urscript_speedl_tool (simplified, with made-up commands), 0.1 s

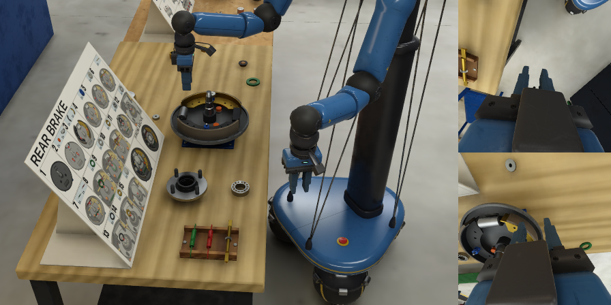R -151 1056 1681, 0 100 0, 2 0 100, 38. L 181 1070 1171, -1 100 0, 98 1 19, 25. Base. Camera 2038, -1 63 78, 100 1 0

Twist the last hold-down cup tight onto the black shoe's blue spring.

right: speedl(in_tool([0.164, 0.097, 0.113, 0.01, 0.02, -1.10]), a=5)
right: rq_move(151)
left: speedl(in_tool([0.000, 0.000, 0.000, 0.00, 0.00, 0.00]), a=5)
left: rq_move(188)
set_base([0.000, 0.000, 0.00])
